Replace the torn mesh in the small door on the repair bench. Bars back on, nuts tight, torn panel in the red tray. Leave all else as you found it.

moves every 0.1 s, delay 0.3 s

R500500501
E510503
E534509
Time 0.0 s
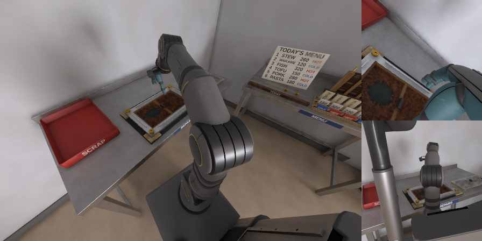C549 R479580370500600500442500582081t513490603i518589604m503590605e522548278 E466549

E564516
E584521
E583521
E560515
hold
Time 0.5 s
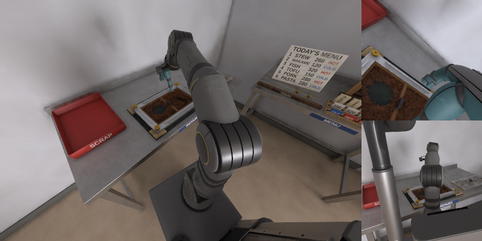C551 R500580373500600500455500589081t513490603i518589604m503590605e529547276 E474551

hold
hold
hold
hold
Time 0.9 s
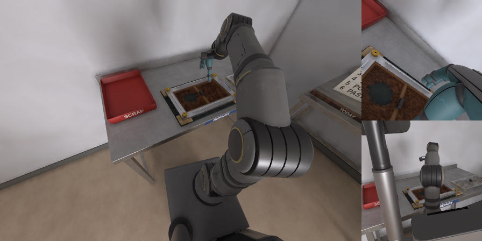C555 R535579371500600500478500598081t513490603i518589604m503590605e539546270 E488554

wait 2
R500496500e500496500
R500488500e500489500
R500479500e500481500
R500470501e500475501
R501468501e500472502
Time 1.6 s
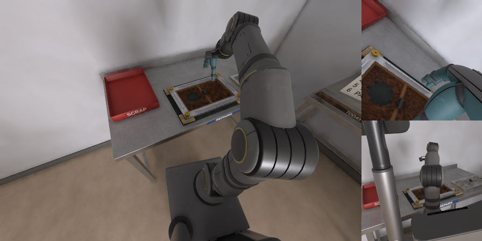C555 R536578371500600500479500598081t513490603i518589604m503590605e539546269 E488554

R501468501e500471501
R501470501e500471501
R500471501e500472500
R500473501e500472500
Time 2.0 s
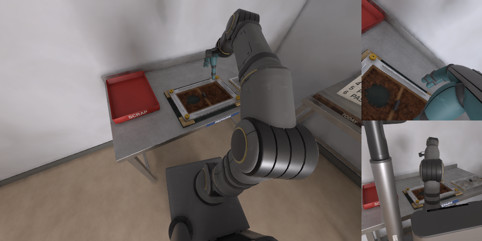C555 R536577371500600500479500598081t513490603i518589604m503590605e539545270 E488554

R500478501e500472499
R500486500e500478498
hold
hold
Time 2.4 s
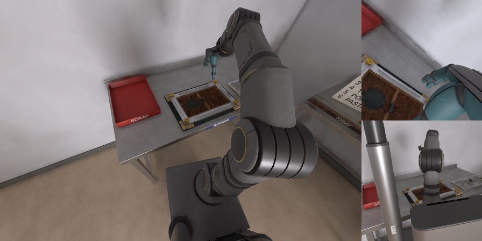C555 R536577371500600500479500598081t513490603i518589604m503590605e539545270 E488554

R500499501
hold
hold
hold
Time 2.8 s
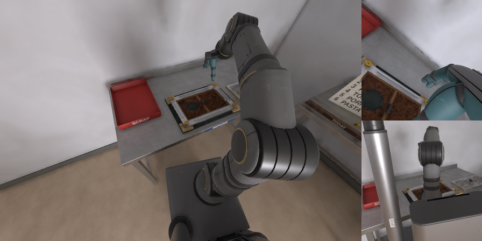C555 R536579371500600500479500598081t513490603i518589604m503590605e539546269 E488554

B499498501
B496490506
B491478513
B486464521
B482453528
B480444533
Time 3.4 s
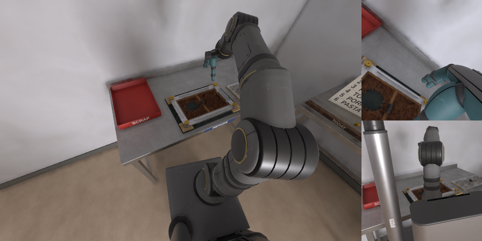C555 R536579371500600500479500598081t513490603i518589604m503590605e542546269 E488554

B478439536
B477437538
B477439537
B479444534
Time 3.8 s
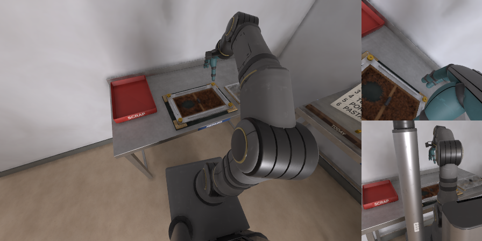C555 R536579371500600500479500598081t513490603i518589604m503590605e543546269 E488554

R500500501 B482453528
B487464522
B492477514
hold
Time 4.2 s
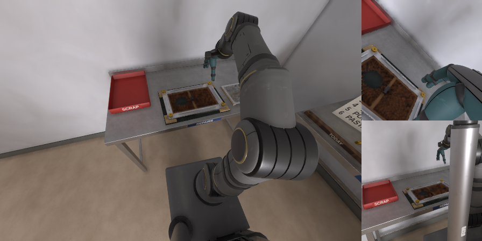C555 R536579371500600500479500598081t513490603i518589604m503590605e541546269 E488554

hold
hold
hold
hold
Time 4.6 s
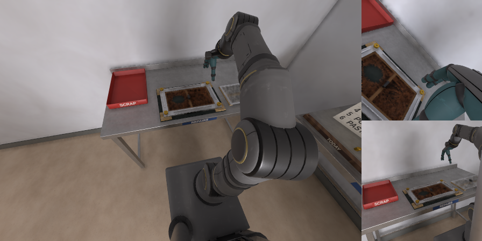C555 R536579371500600500479500598081t513490603i518589604m503590605e538546269 E488554

hold
hold
Ri501500500m501500500
Ri502500500
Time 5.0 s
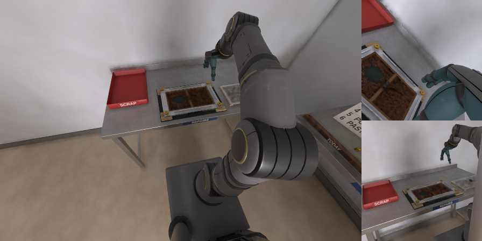C555 R536579371500600500479500598081t513490603i518589604m503590605e539546269 E488554

Rm502500500
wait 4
R503504502500498500500t500503501i500494501m500497500
R506509504500496500500t500508501i500488501m500491500
R513518508500491500500t500511501i500486501m500488500
R519527512500487500500t500512500i500488500m500488500
R526538517500481500500t500511500i500491500m500488500
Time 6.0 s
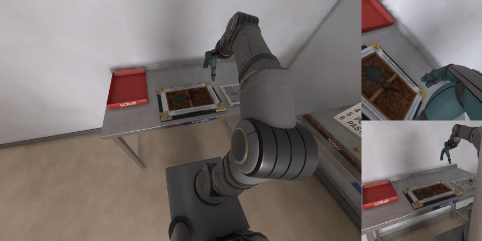C555 R536579371500600500478500598081t513491604i520586605m505588605e539546270 E488554

R531546520500478500500t500510500i500496500m500493500
R534550522500475500500t500506500i500497500m500495500
R536552522500474500500t500505500i500498500
R536553523500473500500t501518498i500490499m500491499
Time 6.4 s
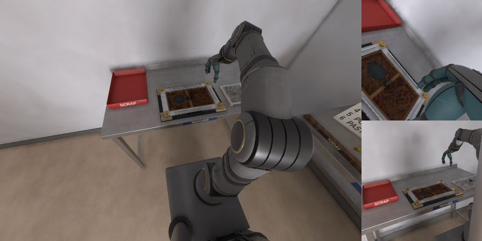C555 R542588375500600500463500593055t513505605i520571606m505573605e540547277 E488554

R536553523501473500500t500504500i500498500m500498500
R536553523501473500500t500498500i500501500
R535552521501474500500
R532547519500477500500
